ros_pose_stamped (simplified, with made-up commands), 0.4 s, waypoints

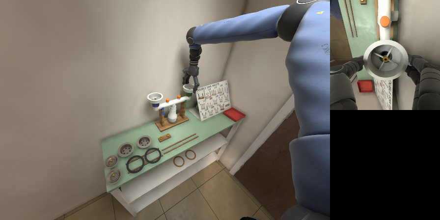R 913 -323 312, 0 0 -100, 96 27 0, 94, tips 0 -60 176, 15 57 178, -15 56 178. Base. Head -8 38. Camera 145 -18 719, 78 -10 -62, -13 -99 0
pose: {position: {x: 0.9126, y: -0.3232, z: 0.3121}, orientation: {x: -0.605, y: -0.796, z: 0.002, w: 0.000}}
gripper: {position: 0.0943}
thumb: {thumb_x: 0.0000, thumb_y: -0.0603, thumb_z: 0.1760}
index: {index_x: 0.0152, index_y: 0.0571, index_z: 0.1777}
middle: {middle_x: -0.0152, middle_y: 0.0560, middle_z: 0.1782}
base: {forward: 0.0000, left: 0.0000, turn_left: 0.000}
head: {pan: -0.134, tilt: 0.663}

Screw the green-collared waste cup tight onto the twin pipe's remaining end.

pose: {position: {x: 0.9120, y: -0.3224, z: 0.3125}, orientation: {x: -0.604, y: -0.797, z: 0.001, w: 0.000}}
gripper: {position: 0.1065}
thumb: {thumb_x: 0.0000, thumb_y: -0.0674, thumb_z: 0.1759}
index: {index_x: 0.0152, index_y: 0.0641, index_z: 0.1777}
middle: {middle_x: -0.0152, middle_y: 0.0640, middle_z: 0.1781}
head: {pan: -0.132, tilt: 0.663}
